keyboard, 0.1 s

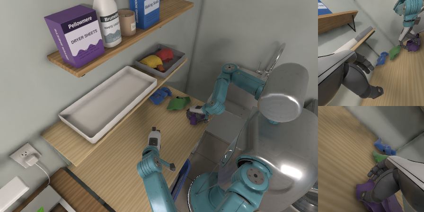R 243 880 673, 0 100 0, -72 0 70, 43, tips 15 18 125, 21 76 125, 4 76 125. L 5 719 413, 1 91 42, -4 42 -91, 51, tips 15 -14 124, 21 -79 126, 4 -80 125. Base. Camera 1787, 2 75 66, 100 -3 0

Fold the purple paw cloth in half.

R> f4 s1 q1
